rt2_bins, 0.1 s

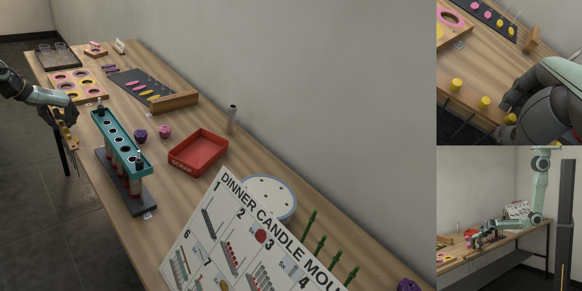R 548 132 45, 8 -3 -100, 91 -42 9, 18, tips 20 35 148, 31 72 150, 9 73 150, -13 52 68. Base. Camera 41 -715 689, 71 35 -61, 51 -85 11

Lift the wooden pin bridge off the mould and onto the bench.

0 128 128 125 128 128 128 248 128 128 128 128 128 128 128 128 128 128 128 128 128 128 128
